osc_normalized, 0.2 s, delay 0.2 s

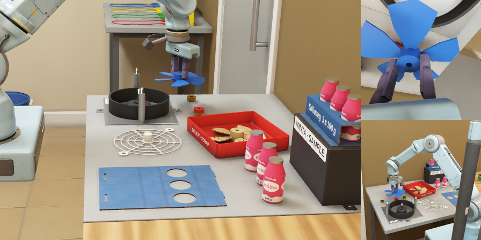R 555 277 114, 0 1 -100, -54 84 1, 34. Base. Camera 319 -1387 572, 14 93 -34, 99 -14 4

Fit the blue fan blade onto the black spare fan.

[-0.247, -0.016, -0.009, 0.009, -0.007, -0.327, 0.31, 0.000, 0.000, 0.000]
